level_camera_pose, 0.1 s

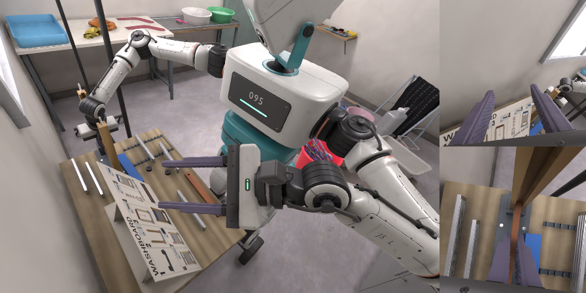R -419 720 646, -16 97 20, 78 0 63, 9. L -51 333 220, -91 38 19, -4 -52 85, 62. Base. Camera 832, 9 71 70, 99 -13 0
R395680412484597520578500563009 L487583305409538519496448585062 B500500500

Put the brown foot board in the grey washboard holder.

R395680412484597520578500563024
